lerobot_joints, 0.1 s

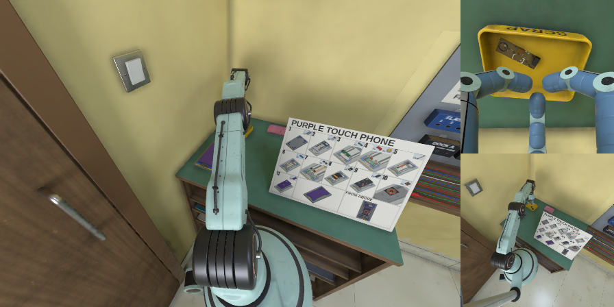R joints 103 67 32 11 81 -41, -178 -696 59, -2 -3 -100, 45 -89 2, 13, tips 0 -14 133, 13 7 133, -13 8 133. Torso joints 143. Base. Head -97 43. Camera -26 128 599, -9 -73 -68, -99 13 0
{"j1.pos": 102.9, "j2.pos": 67.1, "j3.pos": 32.3, "j4.pos": 10.7, "j5.pos": 81.4, "j6.pos": -41.4, "grip.pos": 9, "thumb_x.pos": 0.0, "thumb_y.pos": -14.4, "thumb_z.pos": 132.5, "index_x.pos": 12.6, "index_y.pos": 7.4, "index_z.pos": 132.9, "middle_x.pos": -13.0, "middle_y.pos": 7.7, "middle_z.pos": 133.1, "t1.pos": 142.8, "forward.pos": 0.0, "left.pos": 0.0, "turn_left.pos": 0.0, "pan.pos": -97.3, "tilt.pos": 42.9}

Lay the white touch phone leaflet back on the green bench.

{"j1.pos": 103.4, "j2.pos": 68.0, "j3.pos": 26.3, "j4.pos": 10.6, "j5.pos": 86.8, "j6.pos": -40.9, "grip.pos": 10, "thumb_x.pos": 0.0, "thumb_y.pos": -15.0, "thumb_z.pos": 132.5, "index_x.pos": 12.7, "index_y.pos": 7.5, "index_z.pos": 132.9, "middle_x.pos": -13.0, "middle_y.pos": 7.8, "middle_z.pos": 133.0, "t1.pos": 142.8, "forward.pos": -0.1, "left.pos": 0.2, "turn_left.pos": 0.0, "pan.pos": -97.3, "tilt.pos": 42.9}
